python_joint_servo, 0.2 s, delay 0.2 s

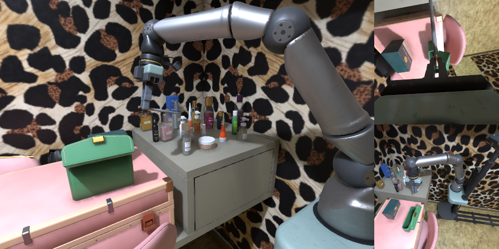R joints -45 28 -18 65 24 85 121, 491 379 1213, -8 26 -96, -99 5 10, 7. Torso joints 534. Base. Camera -104 602 1335, 81 -51 -29, -54 -84 -2
arm.servo_j([-0.791, 0.488, -0.319, 1.139, 0.424, 1.484, 2.119])
arm.gripper.move(0.007)
torso.move(0.534)
base.move(0.000, 0.000, 0.000)

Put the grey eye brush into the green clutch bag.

arm.servo_j([-0.784, 0.525, -0.312, 1.095, 0.493, 1.483, 2.110])
arm.gripper.move(0.000)
